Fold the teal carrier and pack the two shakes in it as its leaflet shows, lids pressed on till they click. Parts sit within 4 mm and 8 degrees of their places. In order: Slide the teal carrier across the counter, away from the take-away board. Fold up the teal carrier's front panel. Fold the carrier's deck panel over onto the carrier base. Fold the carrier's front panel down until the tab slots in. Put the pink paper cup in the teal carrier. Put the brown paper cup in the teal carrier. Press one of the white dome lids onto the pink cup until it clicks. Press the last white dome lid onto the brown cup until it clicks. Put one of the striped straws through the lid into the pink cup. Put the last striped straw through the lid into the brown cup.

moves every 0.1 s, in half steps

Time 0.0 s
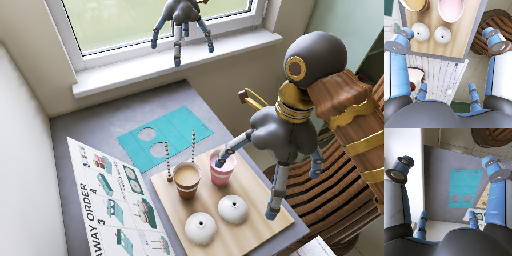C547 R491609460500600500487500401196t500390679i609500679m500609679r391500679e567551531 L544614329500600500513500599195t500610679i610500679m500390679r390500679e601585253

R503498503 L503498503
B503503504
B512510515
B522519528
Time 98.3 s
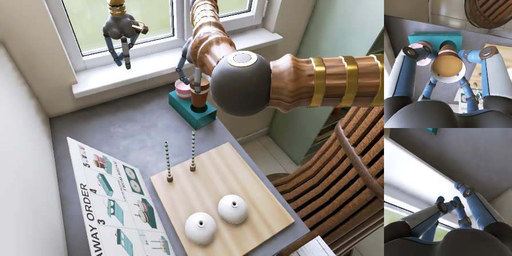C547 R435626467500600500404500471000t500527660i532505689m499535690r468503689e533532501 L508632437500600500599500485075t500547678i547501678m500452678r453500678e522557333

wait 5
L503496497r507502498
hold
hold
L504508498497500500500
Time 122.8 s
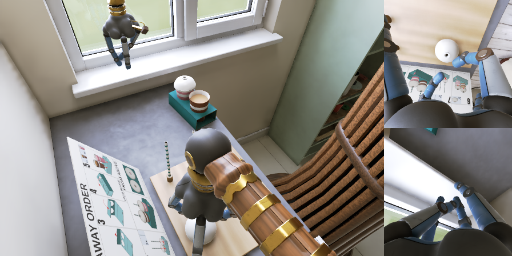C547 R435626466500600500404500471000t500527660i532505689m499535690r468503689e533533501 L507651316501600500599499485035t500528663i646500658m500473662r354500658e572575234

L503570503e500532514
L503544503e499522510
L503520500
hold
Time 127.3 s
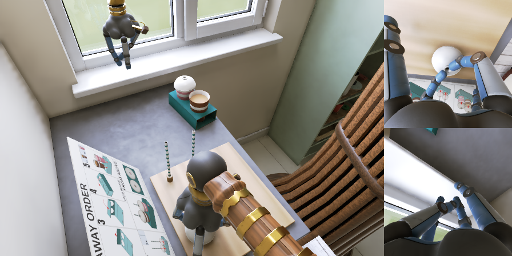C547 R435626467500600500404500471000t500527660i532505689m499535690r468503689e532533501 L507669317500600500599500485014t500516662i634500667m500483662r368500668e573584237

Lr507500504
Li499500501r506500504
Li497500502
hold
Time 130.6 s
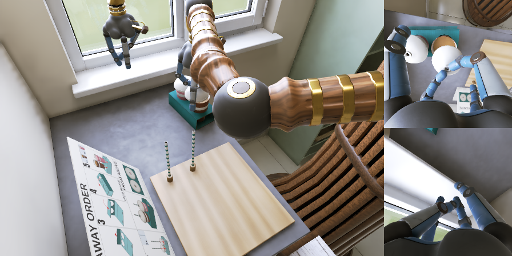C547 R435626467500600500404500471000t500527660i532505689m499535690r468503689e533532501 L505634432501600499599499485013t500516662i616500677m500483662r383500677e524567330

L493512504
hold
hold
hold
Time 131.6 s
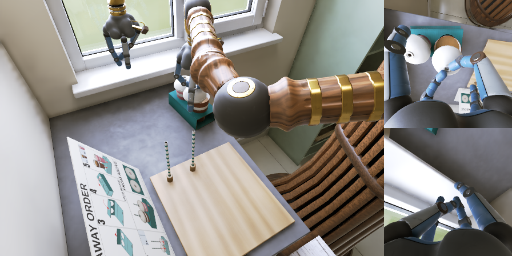C547 R435626467500600500404500471000t500527660i532505689m499535690r468503689e533532501 L504636433500600500599500485013t500516662i616500677m500483662r383500677e524568330

L503498497
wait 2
L516500507
L526504516499500499500
L526510516
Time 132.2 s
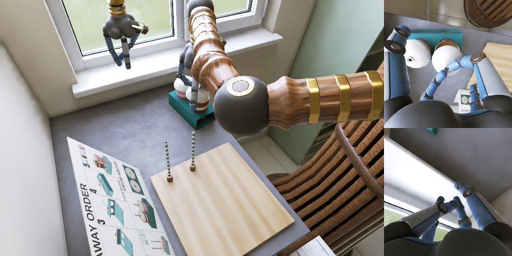C547 R435626467500600500404500471000t500527660i532505689m499535690r468503689e533532501 L507637435501600499599499485013t500516662i616500677m500483662r383500677e525568332

L519514512
L511516505
L506518500
L503516497
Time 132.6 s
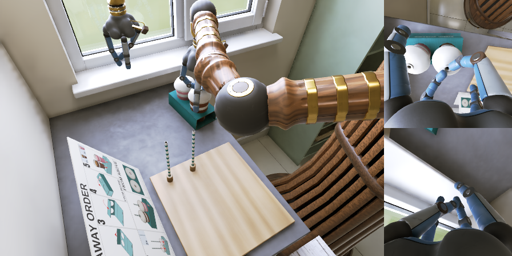C547 R435626467500600500404500471000t500527660i532505689m499535690r468503689e532532501 L509641437501600499599499485013t500516662i616500677m500483662r383500677e525571334

L503514497
hold
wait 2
L503504497
L503510497
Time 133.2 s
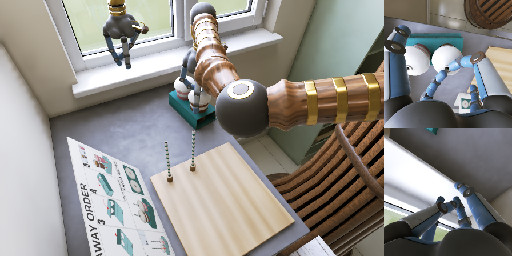C547 R435626467500600500404500471000t500527660i532505689m499535690r468503689e532532501 L509642437501600499599499485013t500515662i616500677m500483662r383500677e526572334

L503514497
L501518499
L501520499
L503520497
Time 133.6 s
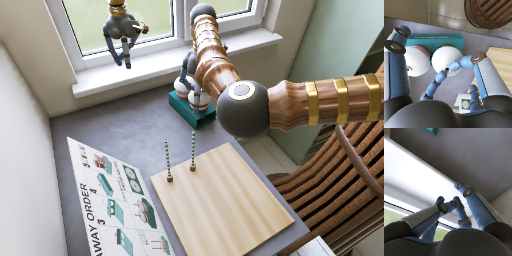C547 R435626467500600500404500471000t500527660i532505689m499535690r468503689e532532501 L509643437501600500599499485014t500516660i616500677m500482661r383500677e526573334

L503522497
L503522497
L503522497
hold
hold
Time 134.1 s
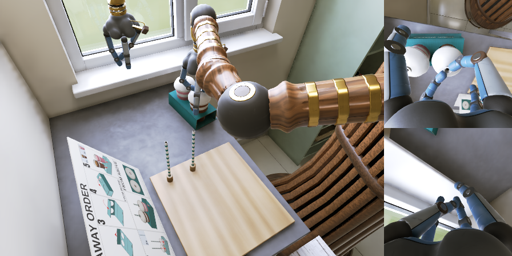C547 R435626467500600500404500471000t500527660i532505689m499535690r468503689e532533501 L509644437500600500599500485014t500516660i616500677m500482660r383500677e526573334

L501500499t500498500m500503500
L503496497t500500501m500501500
L503484497t500501499m500499499
L504466496t500502499m500498499
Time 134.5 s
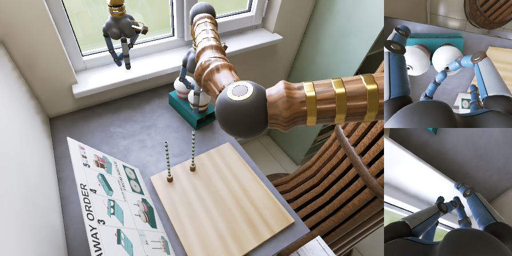C547 R435626467500600500404500471000t500527660i532505689m499535690r468503689e532533501 L509641437501600499599499485014t500516660i616500677m500482660r383500677e526572334

L503460497t500503499m500497500
L504470498t500509501i514500493m500492501r487500493
L504484498t500509502i521500489m500492502r483500490
Lt500507502i520500488m500493502r483500490
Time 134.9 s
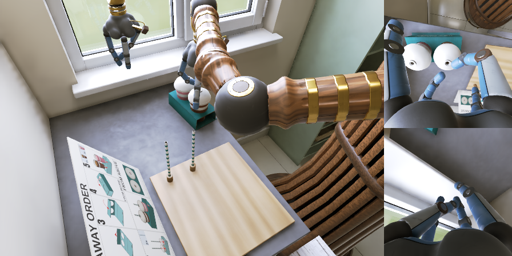C547 R435626467500600500404500471000t500527660i532505689m499535690r468503689e533532501 L509636437501600500599499485031t500525661i632500669m500475661r371500670e525570334

Li515500490r485500489
Lt500502501i509500492m500498501r488500491
Lt500502501i505500495m500499501r491500493
Lt500511508i499500500m500490508r499500500
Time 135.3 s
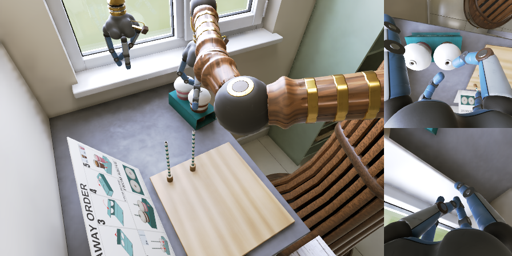C547 R435626467500600500404500471000t500527660i532505689m499535690r468503689e533532501 L509636437501600499599499485036t500528663i637500665m500472662r357500660e525570334

Lt500532517i489500507m500465518r513500509
Lt500558519i483500510m500440519r526500517
Lt500567509i484500508m500431509r529500516
Lt500546500i490500503m500450499r521500510
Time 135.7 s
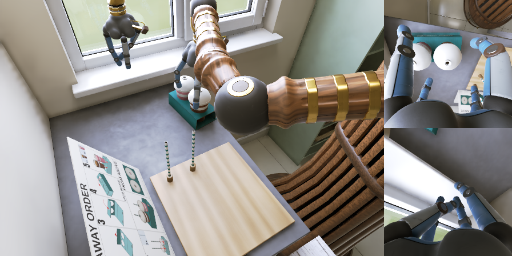C547 R435626467500600500404500471000t500527660i532505689m499535690r468503689e533532501 L509636437501600499599499485166t500593683i614500680m500408683r383500676e525570334

Lt500527495i497500499m500472495
Lt500510497i496500499
hold
hold
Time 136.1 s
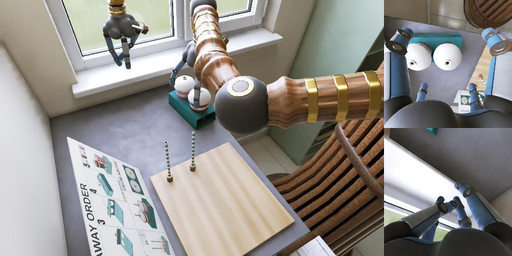C547 R435626467500600500404500471000t500527660i532505689m499535690r468503689e533532501 L509636437501600499599499485195t500610679i610500679m500391679r390500678e525570334

R510498507 L507490484t500494500i497500500m500503500r504500500
R516500518 L510482471t500488500i492500500m500509500r509500500e495492476
R521502525 L513478463t500487500i488500500m500512500r513500500e495490468
R521504528 L516474460t500491500i489500500m500512500r512500500e496494466
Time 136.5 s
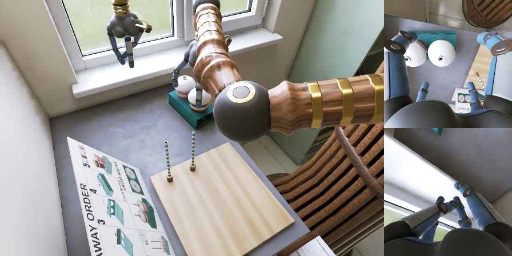C547 R438627470500600500404500471000t500527660i532505689m499535690r468503689e535532505 L510633432501600500599499485180t500599679i602500679m500399679r399500679e524569328

R519504526 L516472457t500494500i489500500m500512500r512500500e496492466
R518502522 L514472456t500496500i489500500m500512500r512500500
R512500511 L514474456t500496500i489500500m500512500r512500500
L516474457t500495500i489500500m500512500r512500500
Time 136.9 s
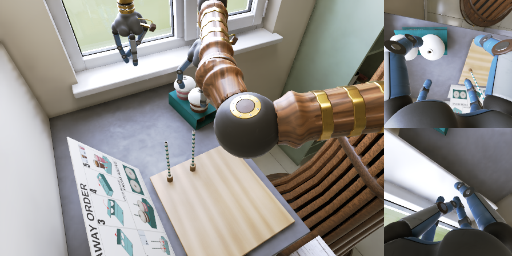C547 R441628475500600500404500471000t500527660i532505689m499535690r468503689e538532509 L514627421500600500599500485156t500591679i587500679m500415679r415500679e524567319

L516472457t500493500i489500500m500512500r512500500
L514472456t500492500i489500500m500512500r512500500
L513474457t500491500i489500500m500512500r512500500e500490465
L511476456t500491500i489500500m500512500r512500500e497470459
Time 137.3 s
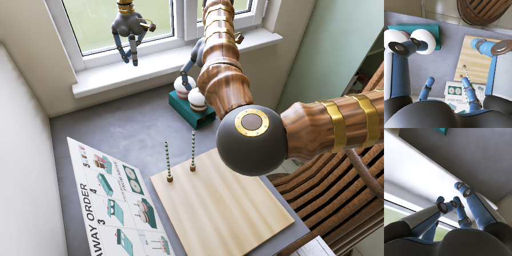C547 R441628475500600500404500471000t500527660i532505689m499535690r468503689e538532509 L516621412500600500599500485132t500581679i574500679m500429679r429500679e524566310

L508478453t500491500i488500500m500512500r512500500e496454455
L504478452t500491500i488500500m500512500r512500500e500468456
L500480450t500491500i488500500m500512500r512500500e504486457
L497484451t500489500i488500500m500512500r512500500e507494457
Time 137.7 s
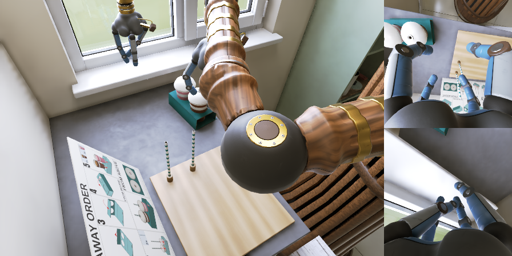C547 R441628475500600500404500471000t500527660i532505689m499535690r468503689e538532509 L517617401500600500599500485107t500570679i560500679m500443679r443500679e524559299

L494486451500500500500t500488500i487500500m500512500r512500500e509496459
L491488451t500488500i487500500m500512500r512500500e510496457
L486490451t500488500i487500500m500512500r512500500
L483492451t500488500i487500500m500512500r512500500
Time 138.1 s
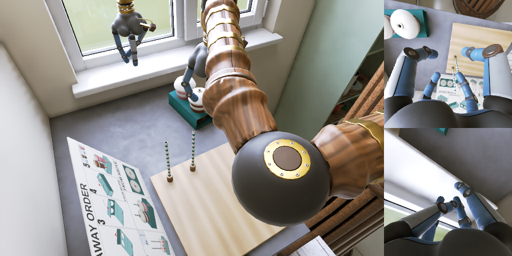C547 R441628475500600500404500471000t500527660i532505689m499535690r468503689e538532509 L513614391500600500599500484078t500555679i545500679m500457679r457500679e527558289

L482496452t500488500i487500500m500513500r512500500
L480498454t500488500i487500500m500513500r512500500
L477498454t500488500i486500500m500513500r512500500
L477498454t500488500i492500500m500506500r507500500
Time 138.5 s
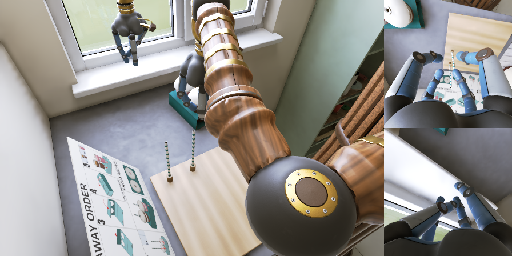C547 R441628475500600500404500471000t500527660i532505689m499535690r468503689e538532509 L509614382501600500599500485051t500541679i532500680m500470679r469500679e530558281

L477498454t500488500i493500499m500506499r506500500e513496466
L477498454t500488500i496500499r504500500e512492470
L477502457t500499499i495500498m500505498r504500498e512496473
L482508461t500497497i491500496m500509496r509500496
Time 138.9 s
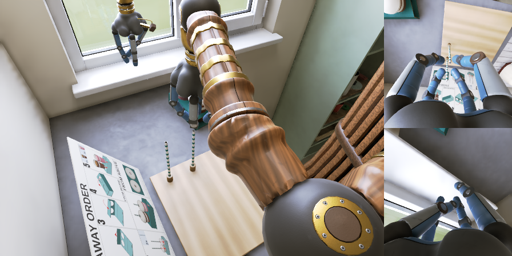C547 R441628475500600500404500471000t500527660i532505689m499535690r468503689e538532509 L503614372501600500599499485033t500528679i525500679m500476679r475500679e533557273

L489520473t500496500i499500500m500500501r501500500
L497528489t500496500i499500500m500501500r502500500
L501518499t500495499i497500498m500503498r504500498
L503504500t500499501i502500501m500498501r498500501
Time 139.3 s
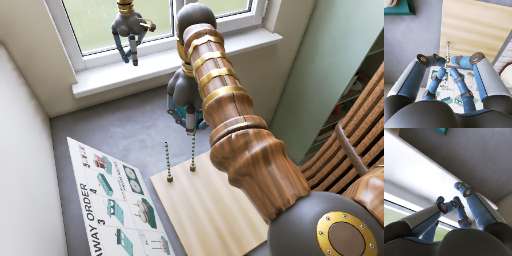C547 R441628475500600500404500471000t500527660i532505689m499535690r468503689e538532509 L501619369501600500599499485024t500524677i520500677m500481677r481500677e534560271

Lt500500501i500500501m500499500r499500500
Lt500498499i497500499m500503499r502500499
Lt500499500i502500501m500497501r497500501
Li503500501
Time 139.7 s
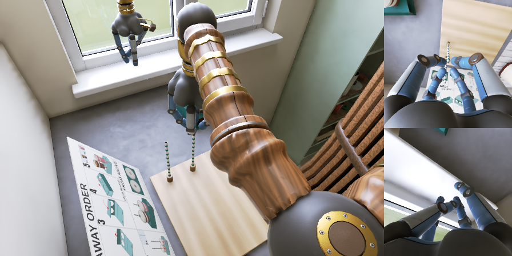C547 R441628475500600500404500471000t500527660i532505689m499535690r468503689e538532509 L502619369500600500599500485024t500523678i520500677m500479677r479500677e534560271

Lm500496502r496500502
hold
hold
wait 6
L503508497
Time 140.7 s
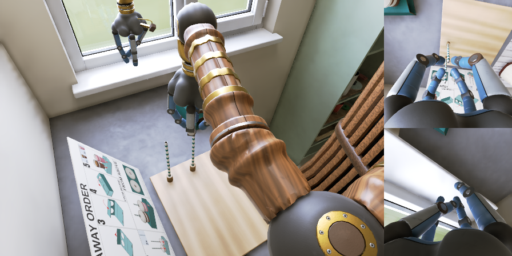C547 R441628475500600500404500471000t500527660i532505689m499535690r468503689e538532509 L502619369500600500599500485028t500524679i523500679m500476679r476500679e534560271

L504518496501500501500
L504528496
L503534497
L501530499
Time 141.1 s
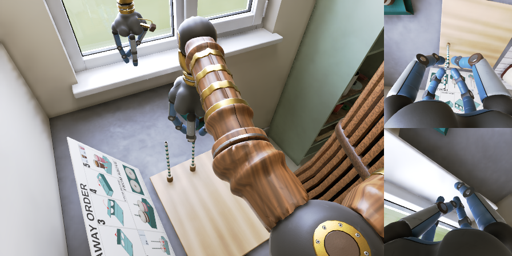C547 R441628475500600500404500471000t500527660i532505689m499535690r468503689e538532509 L502626369500600500599500485028t500524679i524500679m500476679r476500679e536564270

L501520499
L503510497
hold
hold
Lt500498500i498500500m500503500r502500500
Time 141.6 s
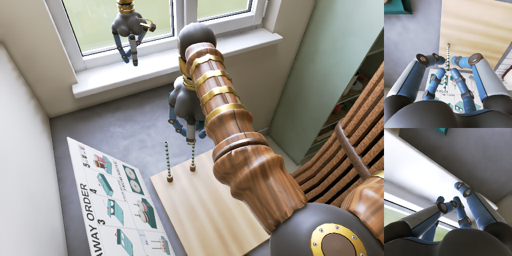C547 R441628475500600500404500471000t500527660i532505689m499535690r468503689e538532509 L502628369500600500599500485028t500524679i524500679m500476679r476500679e536566270

Lt500495500i495500500m500505500r505500500
hold
Lt500495500i495500500m500505500r505500500
Lt500495500i495500500m500505500r505500500
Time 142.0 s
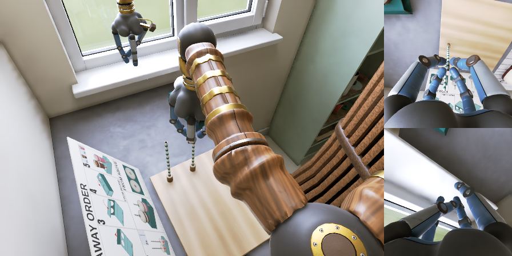C547 R441628475500600500404500471000t500527660i532505689m499535690r468503689e538532509 L502628369500600500599500485018t500519679i519500679m500481679r481500679e536566270

Lt500495500i495500500m500505500r505500500
Lt500495500i495500500m500506500r505500500
Lt500495500i494500500m500506500r506500500
Lt500495500i494500500m500506500r506500500
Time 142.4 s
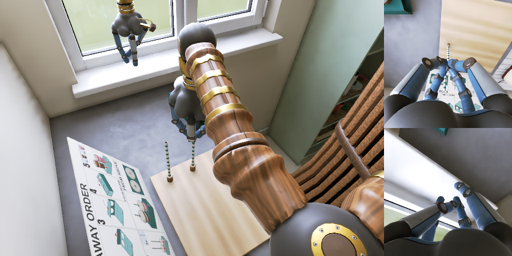C547 R441628475500600500404500471000t500527660i532505689m499535690r468503689e538532509 L502628369500600500599500485007t500513679i514500679m500487680r486500679e536566270

Lt500499500i494500499m500502499r506500499
Lt500498499m500503498r503500498
Lt500495497i493500496m500508496r507500496
Lt500492495i489500493m500513493r511500493
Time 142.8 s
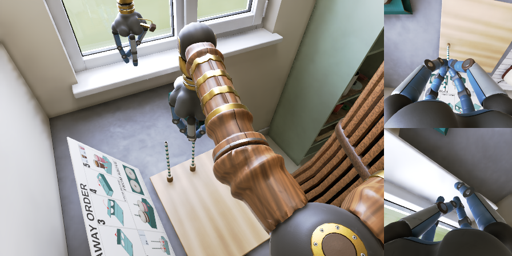C547 R441628475500600500404500471000t500527660i532505689m499535690r468503689e538532509 L502628369500600500599500485005t500512679i512500680m500488680r487500680e536566270

Lt500490495i487500492m500515492r514500492
Lt500491495
hold
hold
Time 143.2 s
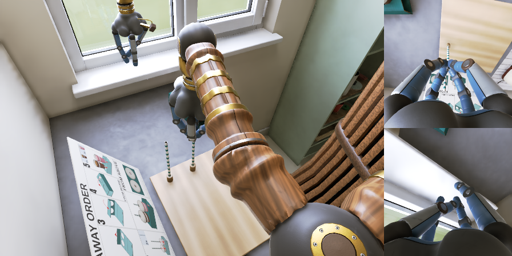C547 R441628475500600500404500471000t500527660i532505689m499535690r468503689e538532509 L502628369500600500599500485003t500511679i511500679m500489679r488500679e536566270

L501482499e494484503
L503462503
L508442518
L513430539
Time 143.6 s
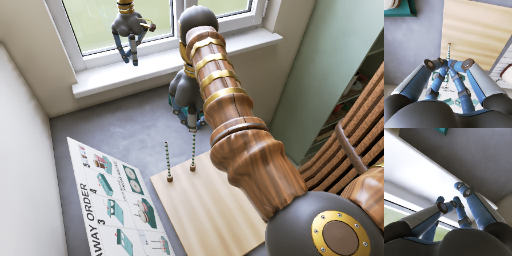C547 R441628475500600500404500471000t500527660i532505689m499535690r468503689e538532509 L502619372500600501599500485003t500511679i511500679m499489679r488500679e534561272

L517428560e468462555
L521434574e464450568
L521436580e464422573
L522436581e470426573
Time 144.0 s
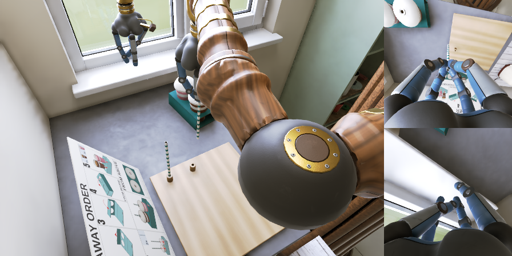C547 R441628475500600500404500471000t500527660i532505689m499535690r468503689e538532509 L506604389500600500599500485003t500511679i511500679m499489679r488500679e527548285

R503496497 L522434579
L519438579
L512442583500498500500
L506450590e486464597
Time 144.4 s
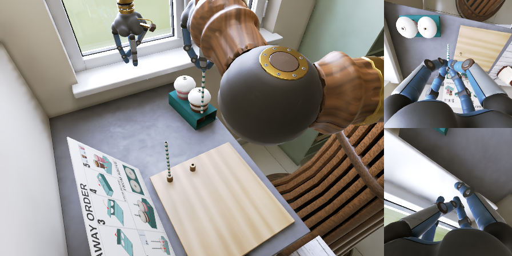C547 R441628475500600500404500471000t500527660i532505689m499535690r468503689e538532509 L509591408500600500599500486003t500511679i511500679m499489679r488500679e522539304

L496458595e492468594
L487466595e496478601
L479476595e502486598
L472486594e506488605
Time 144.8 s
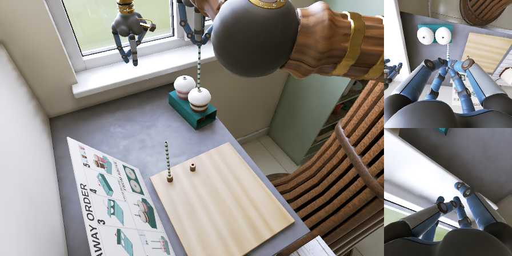C547 R441628475500600500404500471000t500527660i532505689m499535690r468503689e538532509 L505584430501600499599499486003t500511679i511500679m499489679r488500679e521532326

L465494593e512492604
L460498592e517494604
L460500589e523496607
L464500579e527498597
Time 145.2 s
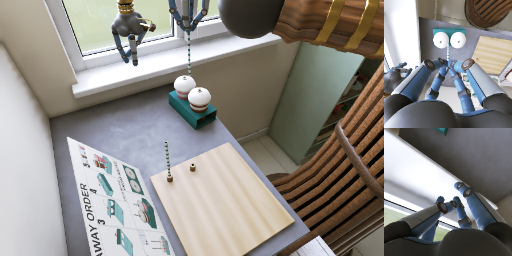C547 R441628475500600500404500471000t500527660i532505689m499535690r468503689e538532509 L496584451502600499599498486003t500511679i511500679m499489679r488500679e525530350

L476508552
L488516524
L494514503i488502493r513499492
L498504496
